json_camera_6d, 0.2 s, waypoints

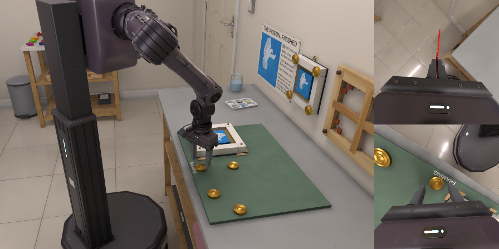R 49 128 1185, -1 88 47, -72 -33 61, 58. L -268 -381 1819, 25 64 72, 79 30 -54, 3. Base. Camera 725, 1 -88 -47
{"right": {"position": [0.049, 0.128, 1.185], "rotation": [-0.690, 0.338, -0.641, -0.724, -0.331, 0.605], "gripper": 0.058}, "left": {"position": [-0.268, -0.381, 1.819], "rotation": [0.566, -0.703, 0.430, 0.785, 0.300, -0.541], "gripper": 0.003}, "base": [0.000, 0.000, 0.000]}

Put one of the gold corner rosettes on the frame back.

{"right": {"position": [0.050, 0.145, 1.192], "rotation": [-0.689, 0.337, -0.641, -0.725, -0.330, 0.605], "gripper": 0.058}, "left": {"position": [-0.268, -0.381, 1.819], "rotation": [0.566, -0.703, 0.430, 0.785, 0.301, -0.541], "gripper": 0.000}, "base": [0.000, 0.000, 0.000]}
